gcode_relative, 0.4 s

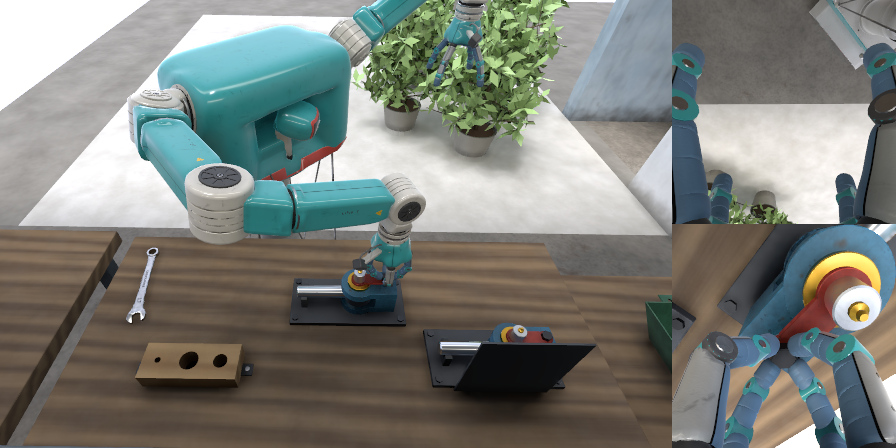R 498 -74 105, 0 0 -100, -67 74 0, 14, tips 0 -14 122, 13 0 122, 0 14 122, -13 0 122. L 309 371 350, 0 0 -100, 0 -100 0, 126, tips 0 73 123, 73 0 123, 0 -73 123, -73 0 123. Base. Camera 758 -487 727, -50 50 -70, 70 72 1

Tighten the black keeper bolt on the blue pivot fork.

T1 G91 G1 X-0.6 Y-0.8 Z-0.3 A-0.1 B0.0 C-45.6 S0.0
T1 M100 (thumb) 0.0 2.5 -1.4
T1 M100 (index) -1.2 0.0 -1.4
T1 M100 (middle) 0.0 -2.3 -1.4
T1 M100 (ring) 1.9 0.0 -1.3
